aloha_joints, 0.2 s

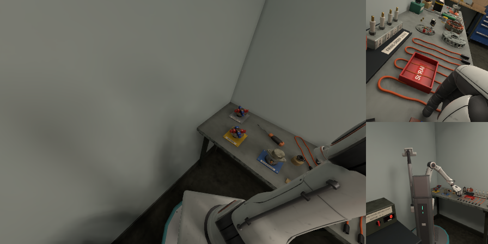R joints 55 14 123 -72 45 120, 283 -506 823, 19 -17 -97, -69 -72 -1, 17, tips 21 40 176, 22 94 178, 9 62 105, -14 57 93, -30 55 85. Torso joints 418. Base. Camera 19 166 1484, 67 10 -73, 14 -99 0
[0.952, 0.237, 2.145, -1.255, 0.787, 2.086, 0.12, 0.021, 0.040, 0.176, 0.022, 0.094, 0.178, 0.009, 0.062, 0.105, -0.014, 0.057, 0.093, -0.030, 0.055, 0.085, 0.418, 0.000, 0.000, 0.000]

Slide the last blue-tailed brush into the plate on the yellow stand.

[0.952, 0.237, 2.145, -1.255, 0.788, 2.086, 0.09, 0.021, 0.042, 0.176, 0.022, 0.091, 0.178, 0.009, 0.062, 0.105, -0.014, 0.057, 0.093, -0.030, 0.056, 0.085, 0.418, 0.000, 0.000, 0.000]
